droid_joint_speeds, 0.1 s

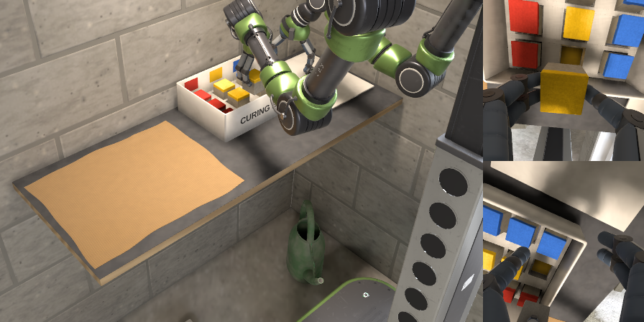R joints -6 10 105 15 -75 157, 581 -148 141, 4 -1 -100, -87 -48 -3, 83, tips 0 -51 146, 12 49 147, -12 50 147. L joints -16 21 93 36 -95 116, 576 14 158, 6 1 -100, 3 -100 -1, 43, tips 0 30 144, 12 -31 146, -12 -31 146. Torso joints 694. Base. Camera -476 1037 1025, 57 -53 -63, -67 -74 1

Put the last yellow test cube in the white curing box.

[0.17, 0.05, -0.03, -0.17, -0.11, 0.36, 0.34, 0.000, 0.000, 0.000, 0.000, 0.000, 0.000, 0.000, 0.000, 0.000, -0.05, 0.09, -0.14, -0.02, 0.06, 0.01, 0.77, 0.000, 0.000, 0.000, 0.000, 0.000, 0.000, 0.000, 0.000, 0.000, 0.000, 0.000, 0.000, 0.00]
